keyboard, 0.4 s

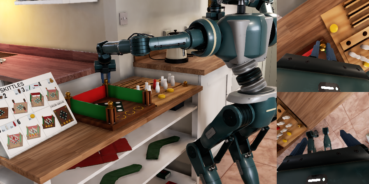R 462 246 1967, 0 100 0, 89 0 46, 110. L -198 449 1677, -6 93 37, 99 0 15, 22. Base. Camera 1295, -1 30 95, 100 4 0

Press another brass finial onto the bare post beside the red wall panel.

L> f1 z21
